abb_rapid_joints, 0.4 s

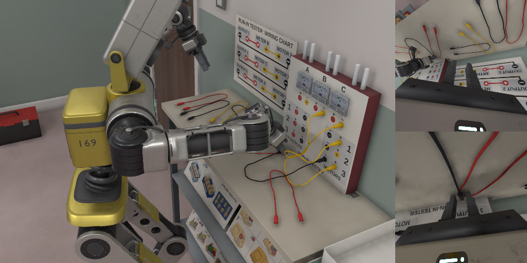R joints 89 -7 -110 70 61 -56 73, 543 128 19, 54 18 -82, -32 95 0, 23. L joints 145 106 -104 129 100 -101 10, 312 387 244, 44 -15 -88, 31 95 0, 23. Torso joints 344. Base. Camera 111 -972 798, 10 85 -52, 99 -13 -1
T_ROB_R: MoveAbsJ [88.6,-6.6,-110.2,69.6,60.6,-55.5,73.2], vmax, fine, tool0;
T_ROB_R: g_MoveTo 22.6;
T_ROB_L: MoveAbsJ [145.1,105.5,-104.4,128.6,100.3,-101.2,9.8], vmax, fine, tool0;
T_ROB_L: g_MoveTo 22.8;
Set_torso [343.6];
Set_base [0.0,0.0,0.0];

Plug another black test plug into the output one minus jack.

T_ROB_R: MoveAbsJ [88.5,-6.6,-110.2,69.6,60.5,-55.5,73.3], vmax, fine, tool0;
T_ROB_R: g_MoveTo 0.0;
Set_base [0.1,0.0,0.0];
